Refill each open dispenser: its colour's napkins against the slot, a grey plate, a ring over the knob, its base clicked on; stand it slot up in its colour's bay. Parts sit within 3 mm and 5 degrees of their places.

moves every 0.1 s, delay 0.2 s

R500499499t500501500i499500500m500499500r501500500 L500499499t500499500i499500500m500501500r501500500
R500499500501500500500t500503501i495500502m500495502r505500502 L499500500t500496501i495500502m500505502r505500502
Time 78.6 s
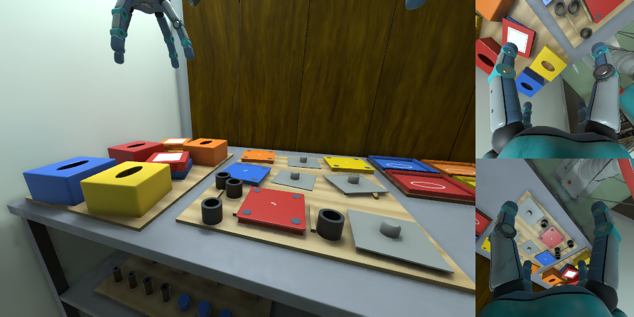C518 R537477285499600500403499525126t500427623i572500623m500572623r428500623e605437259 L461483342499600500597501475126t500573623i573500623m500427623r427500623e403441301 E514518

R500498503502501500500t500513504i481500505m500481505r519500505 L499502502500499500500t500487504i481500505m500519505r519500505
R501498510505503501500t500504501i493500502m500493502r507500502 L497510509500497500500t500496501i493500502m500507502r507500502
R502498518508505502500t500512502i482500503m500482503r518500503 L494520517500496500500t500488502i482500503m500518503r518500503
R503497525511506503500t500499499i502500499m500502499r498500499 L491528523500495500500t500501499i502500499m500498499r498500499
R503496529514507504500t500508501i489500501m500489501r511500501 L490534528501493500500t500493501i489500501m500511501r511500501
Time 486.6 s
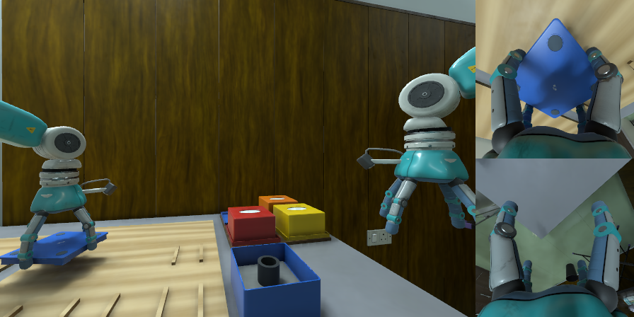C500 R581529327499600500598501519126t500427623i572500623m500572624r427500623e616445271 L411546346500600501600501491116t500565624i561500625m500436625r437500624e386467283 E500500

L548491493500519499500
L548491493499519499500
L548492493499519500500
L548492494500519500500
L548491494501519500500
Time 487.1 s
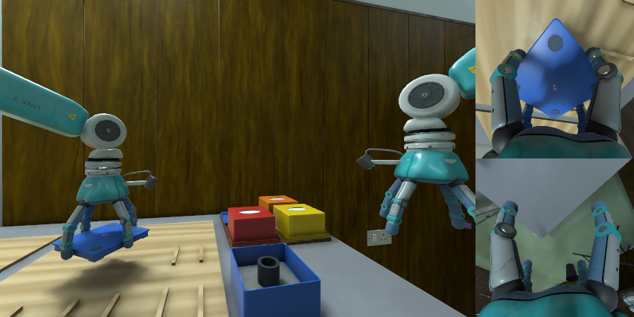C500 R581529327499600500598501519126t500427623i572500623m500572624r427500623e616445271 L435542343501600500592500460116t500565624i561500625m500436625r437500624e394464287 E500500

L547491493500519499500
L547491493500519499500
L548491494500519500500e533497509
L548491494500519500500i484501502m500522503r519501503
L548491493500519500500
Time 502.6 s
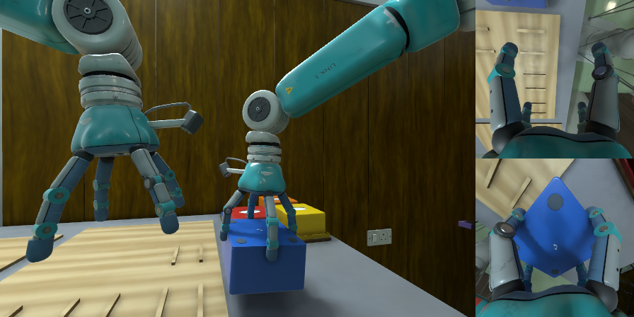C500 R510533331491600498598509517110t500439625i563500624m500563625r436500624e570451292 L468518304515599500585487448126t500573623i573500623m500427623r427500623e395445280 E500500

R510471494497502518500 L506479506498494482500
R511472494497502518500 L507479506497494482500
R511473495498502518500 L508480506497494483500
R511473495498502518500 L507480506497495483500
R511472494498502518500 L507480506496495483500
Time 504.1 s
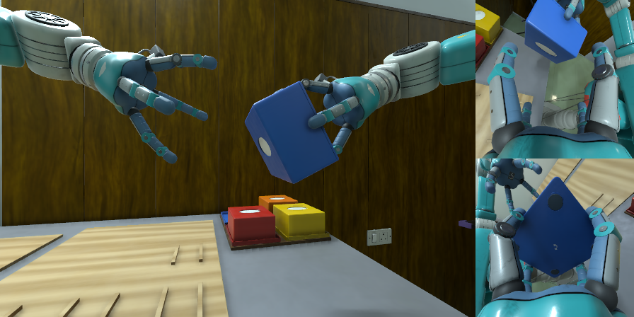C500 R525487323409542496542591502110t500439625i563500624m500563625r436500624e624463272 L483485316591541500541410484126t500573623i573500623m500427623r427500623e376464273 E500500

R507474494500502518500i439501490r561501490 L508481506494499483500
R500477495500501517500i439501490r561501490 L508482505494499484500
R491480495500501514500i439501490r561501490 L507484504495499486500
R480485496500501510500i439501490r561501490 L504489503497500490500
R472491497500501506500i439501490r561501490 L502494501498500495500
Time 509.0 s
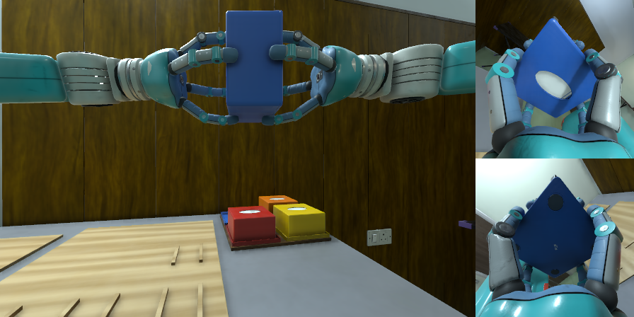C500 R513469320400499500499600500116t500436625i567500624m500566624r433500624e624474276 L497471321600498501498400498110t500562625i563500624m500438624r436500624e383483283 E500500

Ri503500499m500504499r497500499
Ri503500499m500504499r497500499
Rt500498499m500502499r497500499
hold
R503499499
R506499499
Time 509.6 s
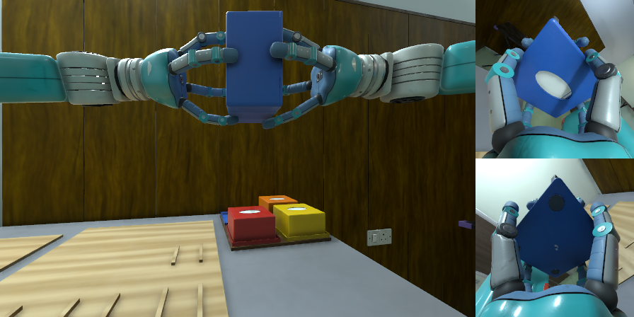C500 R513469320400499500499600500126t500428624i572500624m500572624r428500624e624474276 L497471321600498501498400498110t500561625i563500624m500438624r436500624e383483283 E500500

R512499499
R516498498
R514498498
R509498499
hold
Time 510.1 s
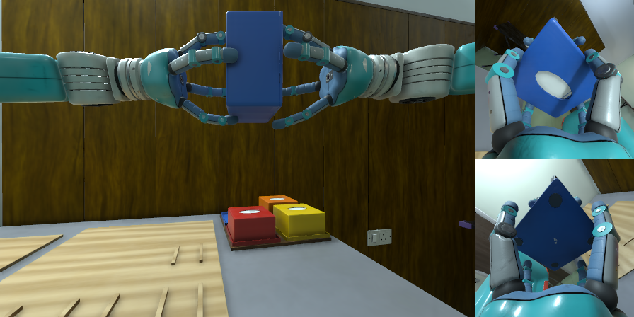C500 R517469320400499500499600500126t500428623i573500623m500572624r428500623e626475273 L497471321600498501498400498110t500561625i563500624m500438624r436500624e383482283 E500500

hold
hold
B498500495
B492500481
R501499497 L501498497 B485500463
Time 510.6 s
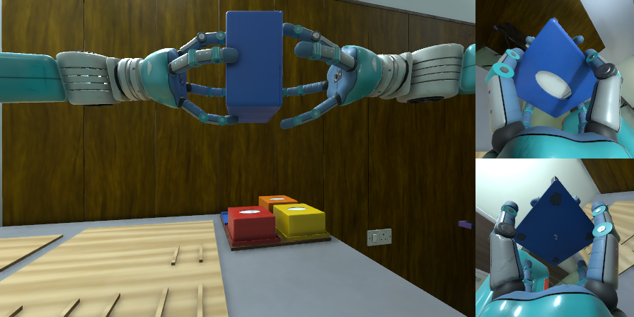C500 R520469320400499500499600500126t500428623i573500623m500572624r428500623e628475272 L497471321600498501498400498110t500561625i563500624m500438624r436500624e383482283 E500500

L502497495 B480500451
R501498497 B479498447
B482496451
L500499502 B489495462
B496494474
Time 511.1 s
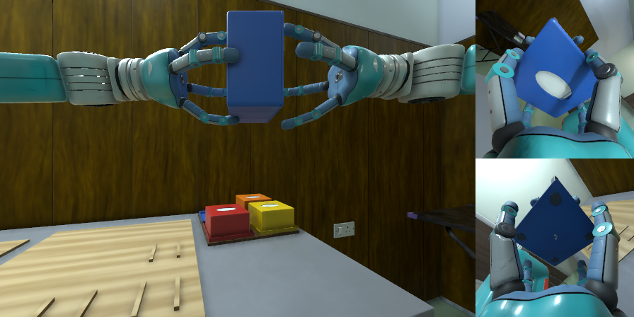C500 R520469320400499500499600500126t500428623i573500623m500572624r428500623e627475275 L498471321600498501498400498110t500561625i563500624m500438624r436500624e383483283 E500500

B500493480
R499499500 B500492476
B500492468
B501491457
B502489447
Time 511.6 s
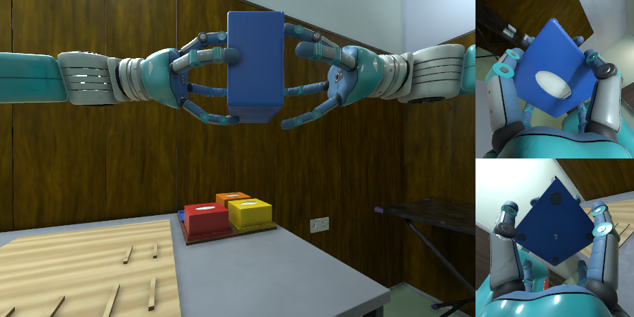C500 R520470320400499500499600500126t500428623i573500623m500572624r428500623e627475273 L498471321600498501498400498110t500561625i563500624m500438624r436500624e383482282 E500500

R501500501 B503488440
L501499500 B503486435
R501498499 Lt500462497i438499487r562499488 B503484434
Li438499487r562499488 B503481430
Li438499487r562499488 B503479428
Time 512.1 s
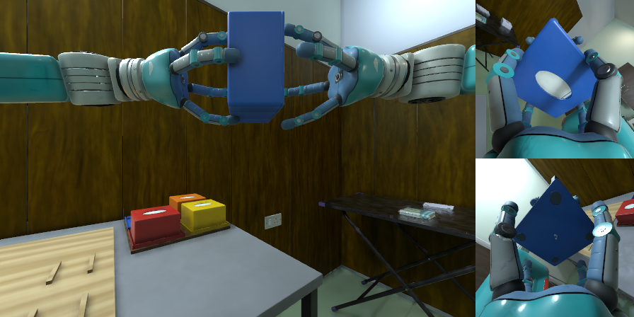C500 R520469320400499500499600500126t500428623i573500623m500572624r428500623e628475272 L498471321600498501498400498110t500561625i563500624m500438624r436500624e384483283 E500500

Li438499488r562499489 B503477430
L500498499i438499488r562499489 B502474434
R500499500 Li438499488r562499489 B502471439
Li438499487r562499488 B502468442
Li438499487r562499488 B502466449
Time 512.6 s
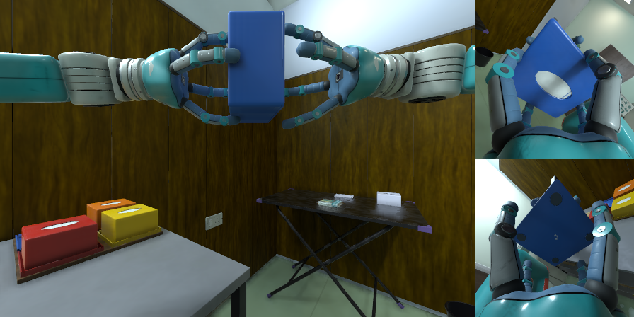C500 R520469320400499500499600500126t500428623i573500623m500572624r428500623e627475275 L498471321600498501498400498110t500561625i563500624m500438624r436500624e382483280 E500500

Li438499488r562499489 B501463462
Li438499488r562499489 B500461472
Li438499487r562499488 B500459478
Li438498487r562498488 B499458483
Li438498487r562498488 B499457498
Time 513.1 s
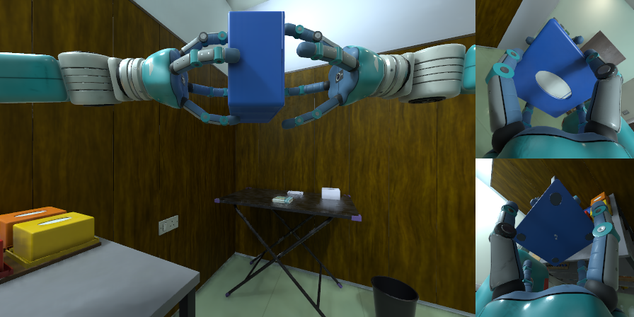C500 R520469320400499500499600500126t500428623i573500623m500572624r428500623e627475273 L498471321600498501498400498110t500561625i563500624m500438624r436500624e383482281 E500500

R497499499 Li438498487r562498488 B503456498
Li438498487r562498488 B516456487
Li438498487r562498488 B531455484
R502502506 Li438498487r562498488 B541456479
Li438498487r562498488 B544457477
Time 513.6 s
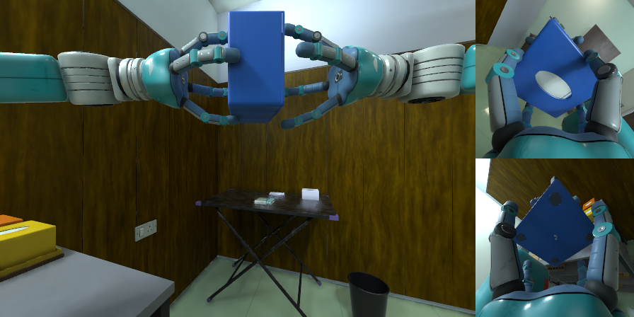C500 R520469320400499501499600501126t500428623i573500623m500572624r428500623e627475272 L498471320600498501498400497110t500561625i563500624m500438624r436500624e382483281 E500500

Li438498487r562498488 B540456484
Li438498487r562498488 B527455497
L499497496t500463498i438498487r563498488
R498496493 Li438498487r563498488
Li438498487r563498488
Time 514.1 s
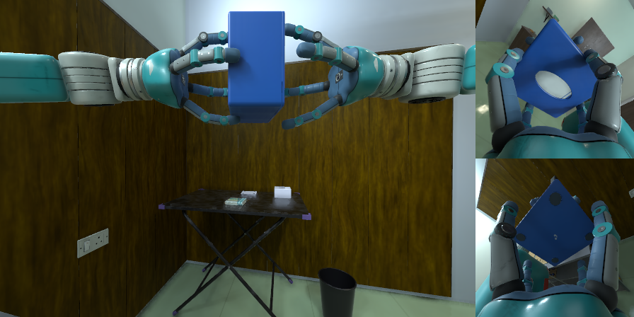C501 R520470320400499500499600500126t500428623i573500623m500572624r428500623e628475270 L498471321600498500498400499110t500561625i563500624m500438624r436500624e383482281 E500500

R501499501 Li438498487r563498488
Li438498487r563498488
Li438498487r563498488
Li438498487r563498488
Li438498487r563498488
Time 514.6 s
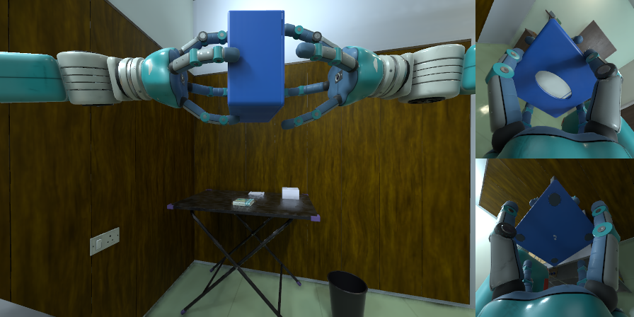C500 R520470320400499500499600500126t500428623i573500623m500572624r428500623e628475271 L498471320600498501498400498110t500561625i563500624m500438624r436500624e383482282 E500500

Li438498487r563498488
Li438498487r563498488
L499498498i438498487r563498488 B500500500
L497499497500500501500i438498487r563498488
R500500501 L491501499500500504500i438498487r563498488
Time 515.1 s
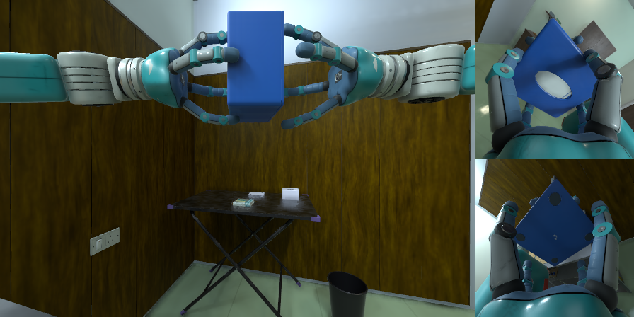C500 R520469320400499500499600500126t500428623i573500623m500572624r428500623e628475271 L498471321600498501498400498110t500561625i563500624m500438624r436500624e383482283 E500500

R504498497500501500500 L485502495500501509500i438498487r563498488
L475502490501502513500i438498487r563498488
R499498498 L463506492501502516500i438498487r563498488
R497500501500499500500 L458508493500501518500i438498487r563498488
L459508491500501519500i438498487r563498488
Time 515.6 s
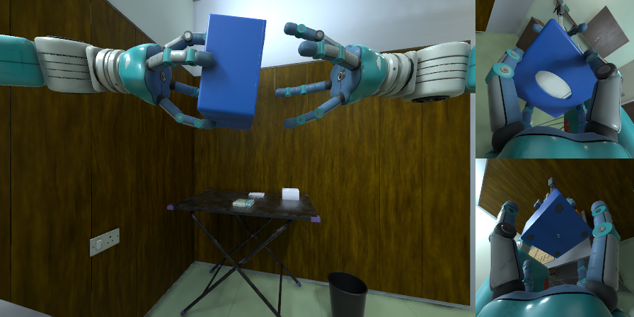C500 R521469320400499501499600500126t500428623i573500623m500572624r428500623e629475271 L489474319599514499514401497110t500561625i563500624m500438624r436500624e379475279 E500500

L460507490501501519500i438498487r563498488
L460507490501501518500i438498487r563497488
R499499500 L461507492501501518500i438497487r563497488
L461508492501501519500i438497487r563497488e493484481
L461507491501502519500i438497487r563497488e494486482
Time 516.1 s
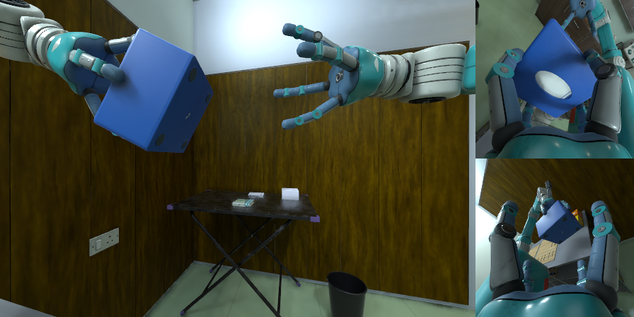C500 R520469320400499500499600500126t500428623i573500623m500572624r428500623e628475271 L465480314588548497548412496110t500561625i563500624m500438624r436500624e369463265 E500500

L461507490501502518500i438497487r563497488e494491484
L461508491501501518500i438497487r563497488e495493486
L461508492501501519500i438497487r563497488e495493486
L461508492501501519500i438497487r563497488
L461508491502502518500i438497487r563497488
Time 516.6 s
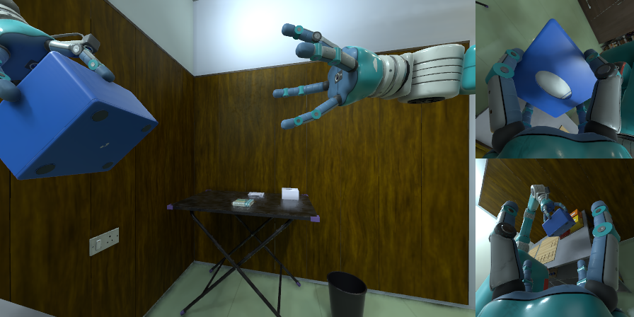C500 R520470320400499501499600500126t500428623i573500623m500572624r428500623e628475272 L443486310565576496575435493110t500561625i563500624m500438624r436500624e366457255 E500500

L461509491502502518500i438497487r563497488
L462508491502501519500i438497487r563497488
L462508491502501519500i438497487r563497488
L462508491502502519500i438497487r563497488
L462509491502501518500i438497487r563497488
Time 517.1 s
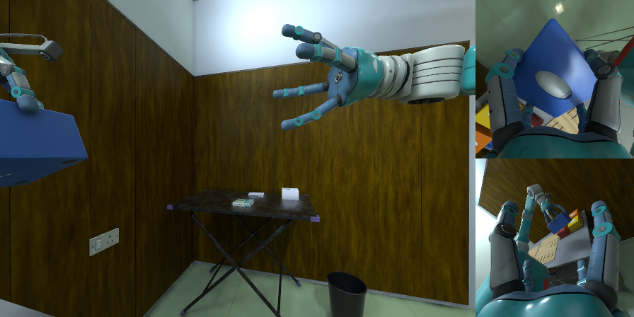C500 R520470320400499501499600500126t500428623i573500623m500572624r428500623e628475272 L421492306534594498593466489110t500561625i563500624m500438624r436500624e363455248 E500500

L462509491502501518500i438497487r563497488
L461509491502501519500i438497487r563497488
L462508491504501518500i438497487r563497488
L461509491505502517500i438497487r563497488
L461509491504502513500i438497487r563497488
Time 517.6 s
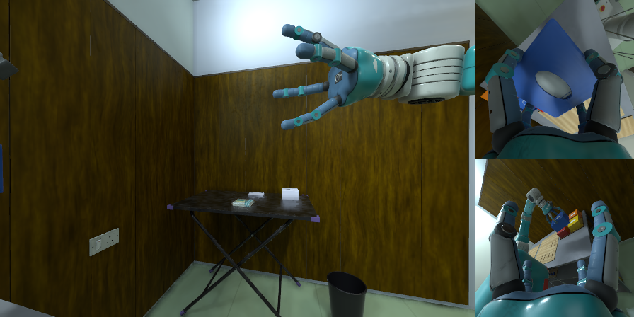C500 R520470320400499500499600500126t500428623i573500623m500572624r428500623e628475272 L398498301500600502599501486110t500561625i563500624m500438624r436500624e360456241 E500500

L461509491503502509500i438497487r563497488
L460509491503502506500i438497487r563497488
L460509491502502504500i438497487r563497488
L461508491501501503500i438497487r563497488
L460508491501501503500i438497487r563497488
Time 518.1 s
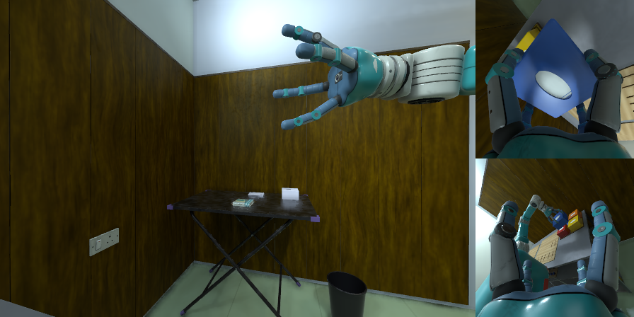C500 R520470320400499500499600500126t500428623i573500623m500572624r428500623e628475272 L376504297481598509596520483110t500561625i563500624m500438624r436500624e357458228 E500500

L460509491502502503500i438497487r563497488
L460509491502502503500i438497487r563497488e500504481
L461508491502501503500i438497487r563497488e500505483
L461508492502502503500i438497487r563497488
L460509491501502504500i438497487r563497488
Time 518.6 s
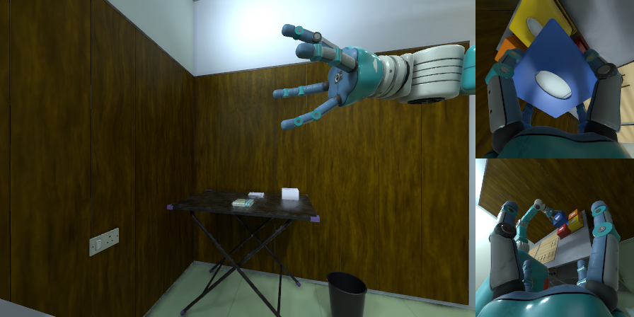C500 R520470320400499500499600500126t500428623i573500623m500572624r428500623e628475272 L354510292476596512595526481110t500561625i563500624m500438624r436500624e357459215 E500500

L460509491501501503500i438497487r563497488
L460509492501501502500i438497487r563497488
L459509491500501499500i438497487r563497488
L459508492497501493500i438497487r563497488
L460509492495501489500i438497487r563497488
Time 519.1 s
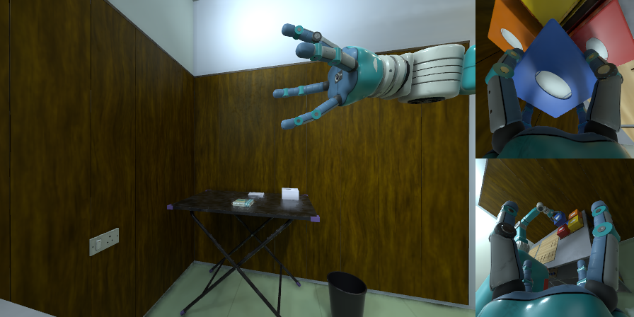C500 R520469320400499501499600500126t500428623i573500623m500572624r428500623e628475272 L329516287473595514593529478110t500561625i563500624m500438624r436500624e357459209 E500500

L461511493493502486500i438497487r563497488
L463514493493502486500i438497487r563497488
L470521495495501489500i438497487r563497488
L479527496496500492500i438497487r563497488
L488528498t500464498i438497487r563496488
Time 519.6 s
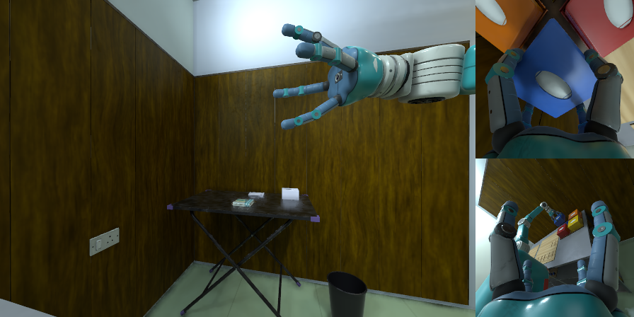C500 R520470320400499501499600500126t500428623i573500623m500572624r428500623e628475272 L311524284496600504596505474110t500561625i563500624m500438624r436500624e356461222 E500500

L495526499499500499500i438497487r563496488
L499517499i438496487r563496488
L500507499i438496487r563496488
R501498499 L500501499i438496487r563496488
Li438496487r563496488
